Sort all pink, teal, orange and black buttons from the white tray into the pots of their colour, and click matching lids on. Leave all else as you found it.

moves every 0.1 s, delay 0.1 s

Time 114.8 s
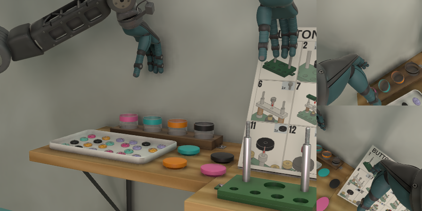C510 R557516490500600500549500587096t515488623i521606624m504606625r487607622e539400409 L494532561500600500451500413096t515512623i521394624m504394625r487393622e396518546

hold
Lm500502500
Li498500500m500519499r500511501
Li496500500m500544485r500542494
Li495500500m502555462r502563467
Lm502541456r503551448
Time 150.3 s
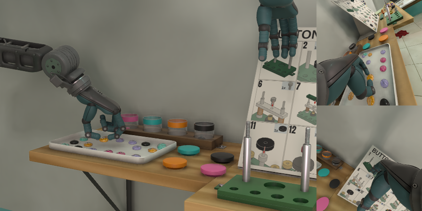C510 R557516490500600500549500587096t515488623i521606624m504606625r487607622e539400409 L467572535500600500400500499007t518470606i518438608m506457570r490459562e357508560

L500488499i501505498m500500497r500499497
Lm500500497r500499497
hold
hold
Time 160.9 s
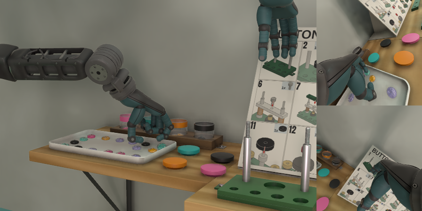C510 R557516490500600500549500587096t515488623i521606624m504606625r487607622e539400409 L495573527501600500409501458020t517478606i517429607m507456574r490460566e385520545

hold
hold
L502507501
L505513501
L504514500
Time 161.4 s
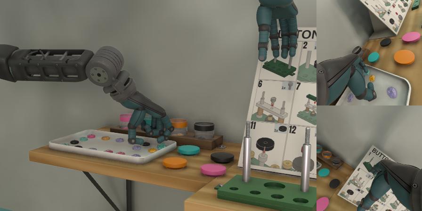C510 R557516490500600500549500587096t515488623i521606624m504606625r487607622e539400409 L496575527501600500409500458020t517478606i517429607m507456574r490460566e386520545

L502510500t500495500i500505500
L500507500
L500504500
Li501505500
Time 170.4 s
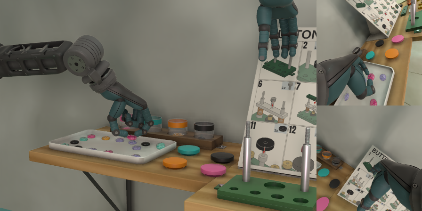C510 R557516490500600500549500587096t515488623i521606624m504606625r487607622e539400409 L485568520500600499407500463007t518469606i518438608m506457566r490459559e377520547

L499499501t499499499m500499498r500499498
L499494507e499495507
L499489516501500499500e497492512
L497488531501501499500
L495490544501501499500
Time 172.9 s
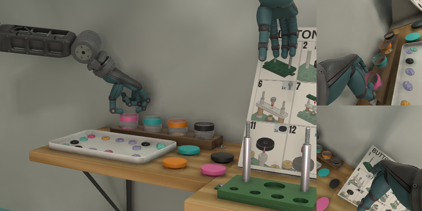C510 R557516490500600500549500587096t515488623i521606624m504606625r487607622e539400409 L480564574504600505405505468021t517478606i517428608m506457574r490460565e365503567

L506497486500493500500
L510498479499488500500
L512499475499484500500
L513499475499481500500
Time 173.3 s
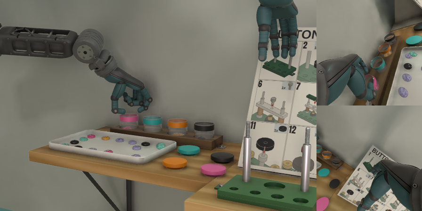C510 R557516490500600500549500587096t515488623i521606624m504606625r487607622e539400409 L483563569503600505409505459021t517478606i517428608m506457574r490460566e368506564

L512499475499480500500
L512500476499480500500
L512501477500481500500e525515479
L512501478499481500500e526513479
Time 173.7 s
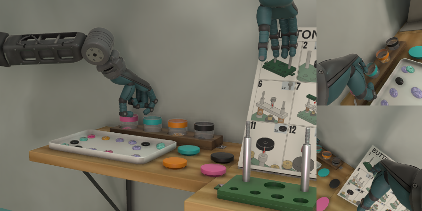C510 R557516490500600500549500587096t515488623i521606624m504606625r487607622e539400409 L488563558502600504424504436021t517478606i517428608m506457574r490460566e377515555

L511502478499481500500e527512477
L511503477499480500500
L511503477499480500500
L512502477499481500500
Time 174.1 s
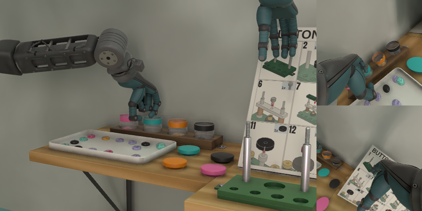C510 R557516490500600500549500587096t515488623i521606624m504606625r487607622e539400409 L492564549501600503444503417021t517478606i517428608m506457574r490460566e387520545

L512503477499481501500
L513505476499481501500
L513508476499481500500e531498480
L512511477499481500500e531494487
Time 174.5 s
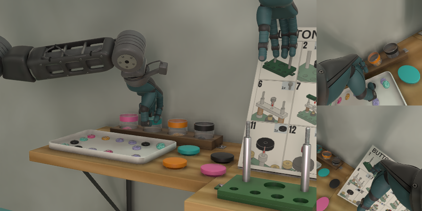C510 R557516490500600500549500587096t515488623i521606624m504606625r487607622e539400409 L497565540500600501470501405021t517478606i517428608m506457574r490460566e399523533

L510514482499483500500e528492490
L507516488499488500500e520493494
L503515494500493500500e513494501
L500508500500496500500e507495506
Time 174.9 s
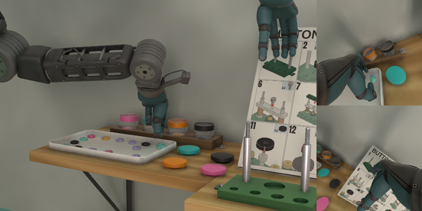C510 R557516489500600500549500587096t515488623i521606624m504606625r487607622e539400409 L502571531501600500493500400021t517478606i517428608m506457574r490460566e410520529

L500503500e504496507
L500500500e502496507
Le502497506
hold
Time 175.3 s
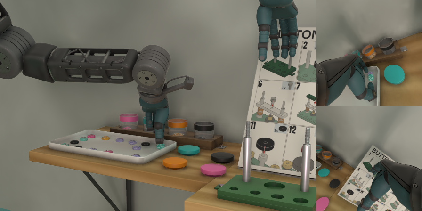C510 R557516490500600500549500587096t515488623i521606624m504606625r487607622e539400409 L502573531501600500496500400021t517478606i517428608m506457574r490460566e413518531

hold
hold
L500504502500505500500e498497510
L499507504500510500500e496495518
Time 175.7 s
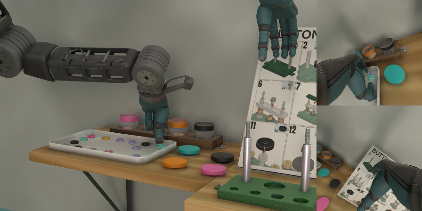C510 R557516490500600500549500587096t515488623i521606624m504606625r487607622e539400409 L502573531501600500496500400021t517478606i517428608m506457574r490460566e413518532

L498508505500510500500e495496517
L499506501500509500500
L499504496500508500500
L498501493500507500500
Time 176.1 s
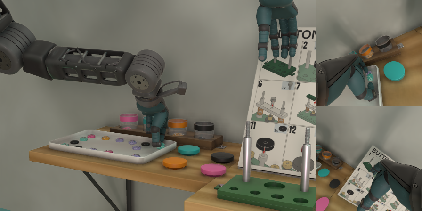C510 R557516490500600500549500587096t515488623i521606624m504606625r487607622e539400409 L501576532500600500483500401021t517478606i517428608m506457574r490460566e411516538

L497501492500508500500i500500499
L498502492500509500500
L498502492499510500500
L498503492499510500500e491503501
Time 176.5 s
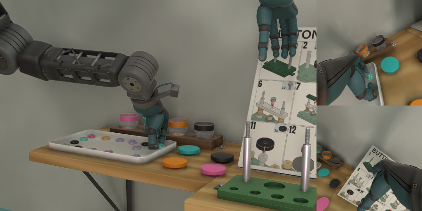C510 R557516490500600500549500587096t515488623i521606624m504606625r487607622e539400409 L501576529501600500472500404021t517478606i517428607m506457574r490460566e409517539

L497503492500510500500
L498502493500510500500
L503500500500513500500i500501501
L507499507500515500500
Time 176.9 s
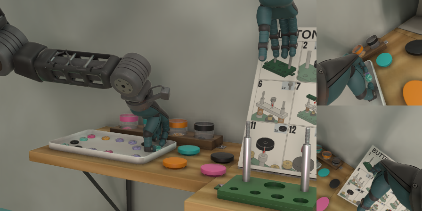C510 R557516490500600500549500587096t515488623i521606624m504606625r487607622e539400409 L500577526500600500458500409021t517478606i517428607m506457574r490460566e405518541

L506499506500511500500
hold
Li500499500
hold
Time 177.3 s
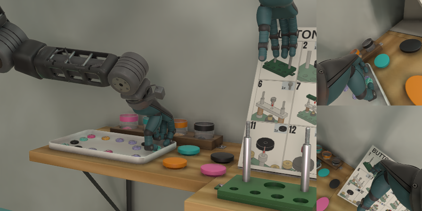C510 R557516490500600500549500587096t515488623i521606624m504606625r487607622e539400409 L502577528500600500445500416020t517478606i517429608m506457574r490460566e404516544

hold
L498500498500508500500
L497499496500516500500
L495499495500520500500
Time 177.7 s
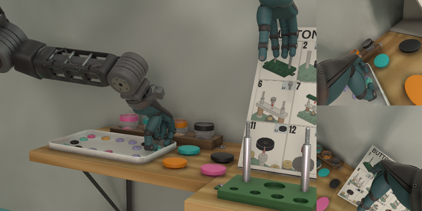C510 R557516490500600500549500587096t515488623i521606624m504606625r487607622e539400409 L501577527500600500442500418021t517478606i517428608m506457574r490460566e404516545

L495499495500519500500e489493518
L493500496500518500500e489492519
L491500497499517500500e487492518
L489501498499516500500e486492516
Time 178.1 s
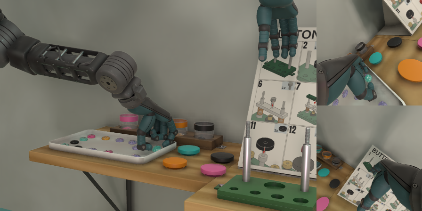C510 R557516490500600500549500587096t515488623i521606624m504606625r487607622e539400409 L499576525500600500422500437021t517478606i517428608m506457574r490460566e399513552

L489501497500515500500
L489501497500514500500
L489501497500513500500
L489500497500511500500
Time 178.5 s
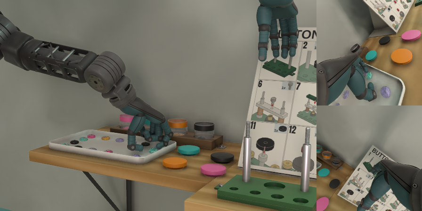C510 R557516490500600500549500587096t515488623i521606624m504606625r487607622e539400409 L495577524500600500410500456021t517478606i517428608m506457574r490460566e394510558

L491500496499509500500
L498500497499506500500
L506501500
L507501501
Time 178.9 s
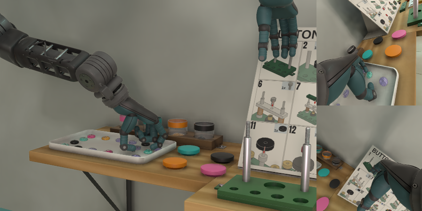C510 R557516490500600500549500587096t515488623i521606624m504606625r487607622e539400409 L491577523500600499405500468021t517478606i517428608m506457574r490460566e391509561

L504500501
hold
hold
hold
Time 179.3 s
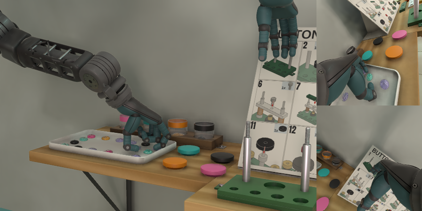C510 R557516490500600500549500587096t515488623i521606624m504606625r487607622e539400409 L493577523500600499405500468021t517478606i517428608m506457574r490460566e392508561

L500500500501505498500
L499501501501511496500
L498501502501515495500e494490513
L498501503501515495500
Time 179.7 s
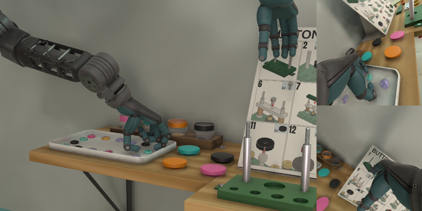C510 R557516490500600500549500587096t515488623i521606624m504606625r487607622e539400409 L493577523503600500403503475021t517478606i517428608m506457574r490460566e391508562

L500501502501514495500
L499501502500513496500
L495500501499509503500
L491498501500504509500
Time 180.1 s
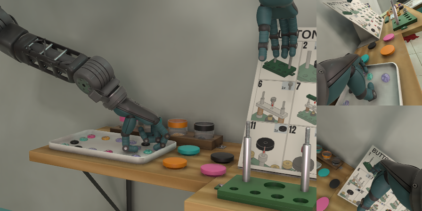C510 R557516490500600500549500587096t515488623i521606624m504606625r487607622e539400409 L493578524509600500401509493021t517478606i517428608m506457574r490460566e389504567

L489498500500501508500
L489500499
L498501500e503497501
L509502500
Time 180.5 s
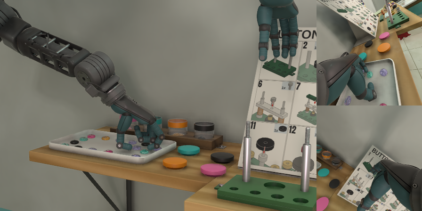C510 R557516490500600500549500587096t515488623i521606624m504606625r487607622e539400409 L489577524501600500400501499021t517478606i517428608m506457574r490460566e390500570

L512501500i500501500
hold
hold
hold
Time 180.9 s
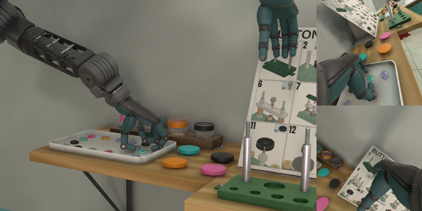C510 R557516490500600500549500587096t515488623i521606624m504606625r487607622e539400409 L492578524501600500400501499020t517478606i517429608m506457574r490460566e393499569

hold
hold
L500502499
L500503499t500495500i500505500
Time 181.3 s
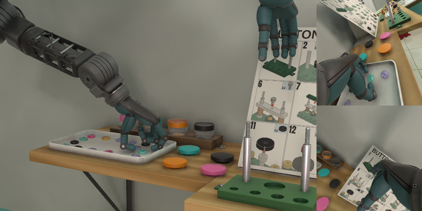C510 R557516490500600500549500587096t515488623i521606624m504606625r487607622e539400409 L492578524501600500400501499020t517478606i517429608m506457574r490460566e393499569

L500503498
L500502499i500505500
Lt500498500i500505500
Lt500498500i500505500
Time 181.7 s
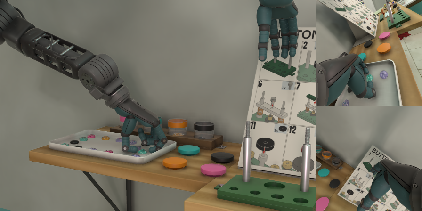C510 R557516490500600500549500587096t515488623i521606624m504606625r487607622e539400409 L492579524501600500400501499013t517473606i517434608m506457574r490460566e393500569

Lt500498500i500505500
Lt500497500i500505500
Lt500500499i500502499
Lt501498498i501503498m500500497r500500497
L499498500
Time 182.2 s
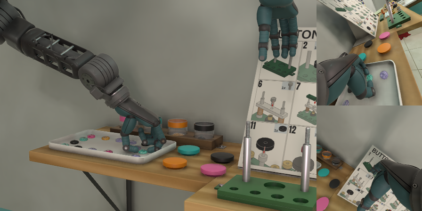C510 R557516490500600500549500587096t515488623i521606624m504606625r487607622e539400409 L492578524501600500400501499010t517472606i518438608m506457574r490460566e393500569

L500492500t501496499i501504499m500500497r500500497
L500484501t500497500m500500497r500500497
L500479501m500500497
L500478501i500504498m500500497r500500497
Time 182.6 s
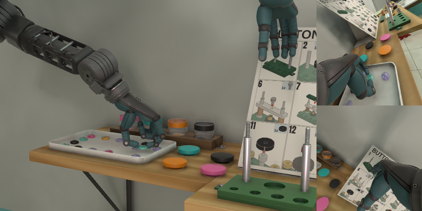C510 R557516490500600500549500587096t515488623i521606624m504606625r487607622e539400409 L491574524501600500400501499008t518470606i518438608m506457569r490460561e393499570

L500481500m500500497r500499497
L500488499m500500497
hold
Lm500499498r500499499
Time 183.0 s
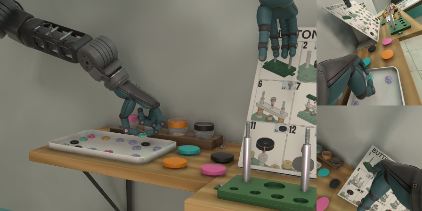C510 R557516490500600500549500587096t515488623i521606624m504606625r487607622e539400409 L491568524501600500400501499007t518470607i518438608m506457566r490459558e392496572

L501500501
L501499502
L501494507e501493505
L501488514e499488509
L503486530501499500500e496483512
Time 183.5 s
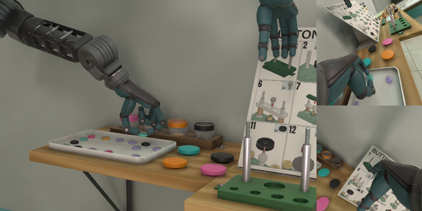C510 R557516489500600500549500587096t515488623i521606624m504606625r487607622e539400409 L492567525501600500400501499008t518470607i518438608m506456564r490458557e392495573

L505489543502500499500e493480513
L507492552503500498500e492479513
L507496555e494480512
L507499554502500499500e496482510
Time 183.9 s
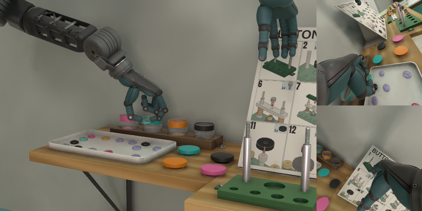C510 R557516490500600500549500587096t515488623i521606624m504606625r487607622e539400409 L493562541502600502400502499008t518470607i518438608m506456564r490458557e390487578

L507502551502500499500e499485507
L506504539502500499500e502490504
L505505526i501503499e503494502
L503504513501500499500t500499500i500501500e503498501
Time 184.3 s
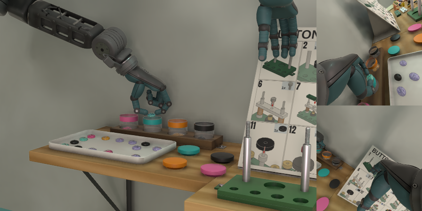C510 R557516490500600500549500587096t515488623i521606624m504606625r487607622e539400409 L496563561503600505400503499008t518470607i518438608m506456564r490458557e389481581

L502502504t500501500i500499500e501500500
L500502500t500504501i499497500e500500500
Lt499506500i499494499e500501499
L500500500t499507501i499491500m500501504r500501504
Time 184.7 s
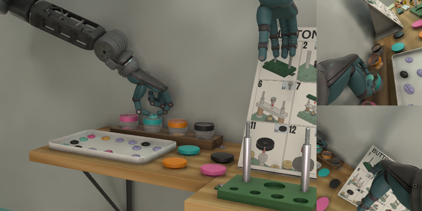C510 R557516490500600500549500587096t515488623i521606624m504606625r487607622e539400409 L497564564504600506400504499010t518471607i518437608m506456564r490458557e390480581

Lt499505500m500501507r500501505
Lt499502499m500501507r500501506
Li500499500m500500506r500501505
hold
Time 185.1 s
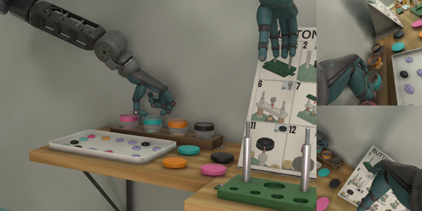C510 R557516490500600500549500587096t515488623i521606624m504606625r487607622e539400409 L497564564504600506400504499020t517478607i517429608m506457570r490459562e390480581

L498499497500501500500
L494498491500504501500
L489497484500508501500
L485497476499512501500
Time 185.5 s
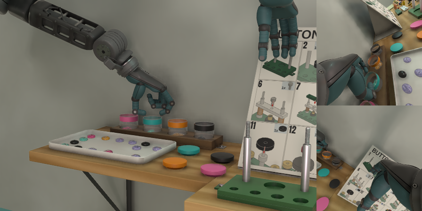C510 R557516490500600500549500587096t515488623i521606624m504606625r487607622e539400409 L496564563504600506400504501020t516478606i517428608m506457574r490460566e389480581

L482499471499516501500
L481500469499518501500
L481500470499519501500
L482501471499520501500e509478506
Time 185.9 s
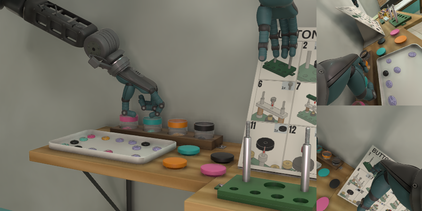C510 R557516490500600500549500587096t515488623i521606624m504606625r487607622e539400409 L489563552504600504403503522020t516478606i517428608m506457574r490460566e387476583

L482502472499520502500
L483502472499519502500
L483503471498519502500
L482505471499519501500e518486499
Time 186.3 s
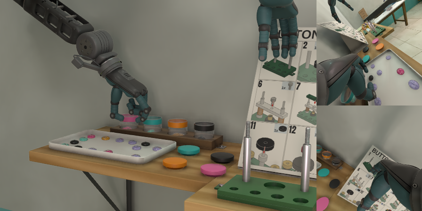C510 R557516490500600500549500587096t515488623i521606624m504606625r487607622e539400409 L482563541503600503411501545020t516478606i517428608m506457574r490460566e392468585

L482508471499519501500e508501498
L481512470499519502500e499516497
L484515474499517502500e501520495
L490518484499512501500e504516495
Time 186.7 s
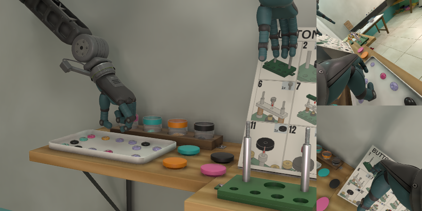C510 R557516490500600500549500587096t515488623i521606624m504606625r487607622e539400409 L474567528501600500428501570020t516478606i517428608m506457574r490460566e395467584

L496517493499507500500
L498510498500503500500
hold
hold
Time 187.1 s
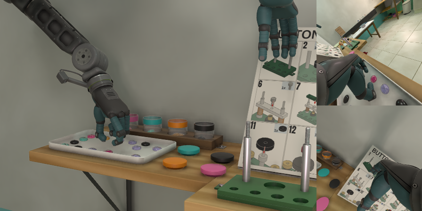C510 R557516490500600500549500587096t515488623i521606624m504606625r487607622e539400409 L471573523501600499437501578020t516478606i517428608m506457574r490460566e397472583

hold
hold
L500507497
L500513495
L499515495
